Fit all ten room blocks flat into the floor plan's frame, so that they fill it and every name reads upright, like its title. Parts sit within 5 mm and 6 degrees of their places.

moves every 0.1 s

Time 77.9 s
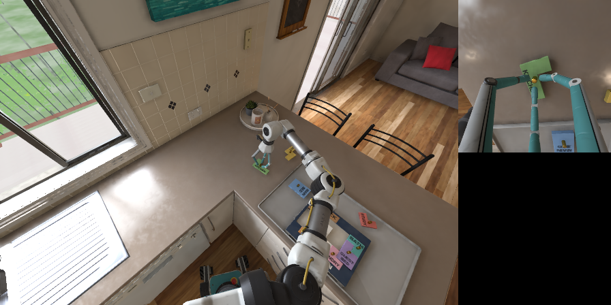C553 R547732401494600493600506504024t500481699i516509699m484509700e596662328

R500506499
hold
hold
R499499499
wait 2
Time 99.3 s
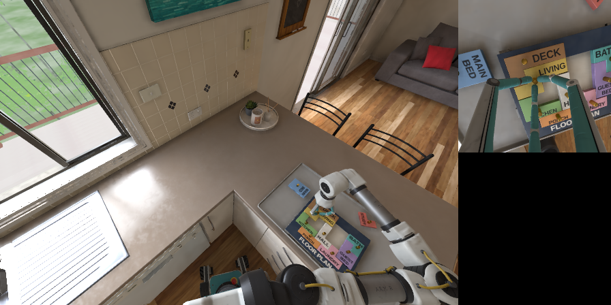C553 R613729326517598494497494400013t500487698i512507700m489506699e641655251

R499485499i505503499m495503500e500505499
R498485502t500497501i504502500e500503502
R496486508500500501500t500498501
R491489522501501502500
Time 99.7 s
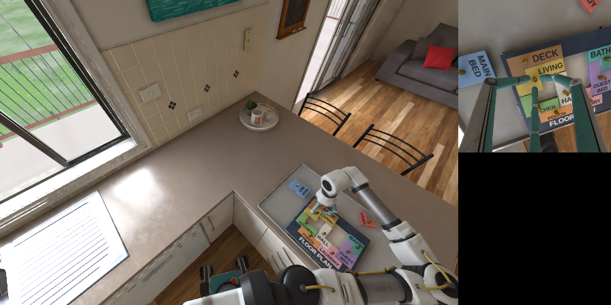C553 R612725327516598494497495400024t500482699i516510699m485509699e641656252

R486493537502501504500m499500500
R482496549502502505500
R480498556503502507500
R479498559503503507500
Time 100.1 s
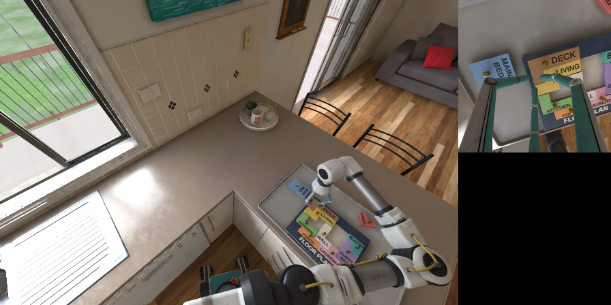C553 R607723341511599495495496400025t500481699i517510699m484509699e639656265

R479498559504503508500
R480498556504502507500
R481499551504502506500
R485502538503501504500
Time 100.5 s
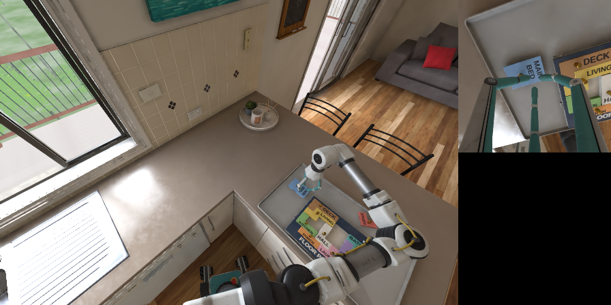C553 R600723359503600498492498400025t500481699i517510699m484509699e635657279

R489505526502501503500
R494506513
R497505505
R499503500
